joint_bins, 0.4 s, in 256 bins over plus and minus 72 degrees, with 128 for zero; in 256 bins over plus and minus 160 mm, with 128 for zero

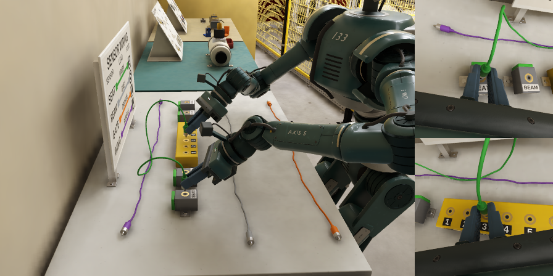R joints 44 18 -60 111 12 -81 50, 518 3 75, 72 24 -65, 30 -95 -1, 13. L joints 81 73 -100 120 36 -42 61, 518 290 75, 74 -14 -66, -19 -98 1, 14. Torso joints 397. Base. Camera 503 1040 568, -4 -89 -45, -100 4 0

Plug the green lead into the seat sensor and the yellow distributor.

126 128 127 126 126 131 128 0 125 127 128 127 124 130 131 0 128 128 128 128
